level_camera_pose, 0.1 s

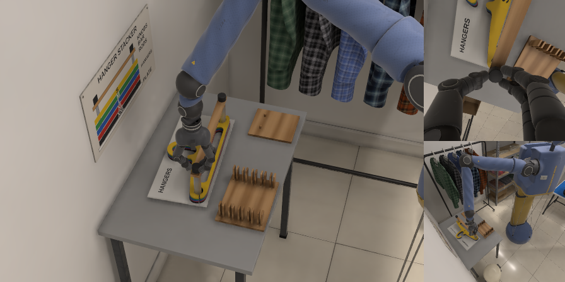R -106 1555 1449, 1 100 0, 100 -1 3, 21, tips 0 -22 176, 15 22 178, -15 20 178. Base. Camera 2504, -2 71 71, 100 3 0
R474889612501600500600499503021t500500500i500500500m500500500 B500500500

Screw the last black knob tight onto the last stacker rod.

R474889613501600500592499461006t500514495i500487496m500490496
